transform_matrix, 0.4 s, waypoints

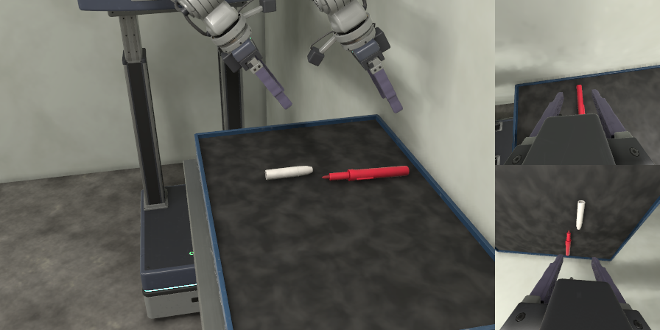R 831 152 1148, 0 57 -82, -100 0 0, 56. L 871 354 1137, 2 50 -86, 100 -5 0, 56. Camera 1750 -51 1566, -85 12 -52, 16 99 -3
right matrix: -0.001 -1.000 -0.003 0.831 -0.819 -0.001 0.574 0.152 -0.574 0.003 -0.819 1.148; gripper: 0.056
left matrix: 0.041 0.999 0.020 0.871 0.864 -0.045 0.501 0.354 0.502 -0.003 -0.865 1.137; gripper: 0.056

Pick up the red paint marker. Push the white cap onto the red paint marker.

right matrix: -0.001 -1.000 -0.004 0.830 -0.819 -0.001 0.573 0.152 -0.573 0.003 -0.819 1.040
left matrix: 0.040 0.999 0.021 0.871 0.865 -0.045 0.499 0.354 0.500 -0.002 -0.866 1.029
